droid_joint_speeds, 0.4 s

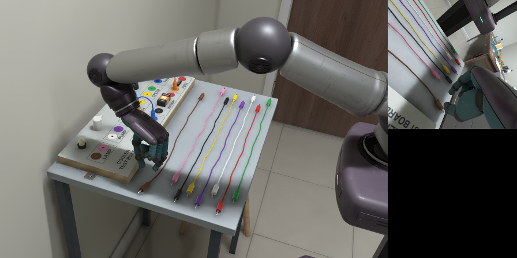R joints -20 68 -26 49 36 107 168, 571 145 883, -3 29 -96, -100 -9 1, 8, tips 15 31 124, 15 63 126, 6 44 75, -10 40 66, -22 39 60. Torso joints 669. Base. Camera 288 787 1534, 22 -76 -61, -94 -32 7

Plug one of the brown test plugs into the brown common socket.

[0.44, -0.13, 0.36, 0.66, 0.70, -0.43, -0.53, 0.92, 0.000, 0.000, 0.000, 0.000, 0.000, 0.000, 0.000, 0.000, 0.000, 0.000, 0.000, 0.000, 0.000, 0.000, 0.000, 0.000, 0.000, 0.000, 0.000]
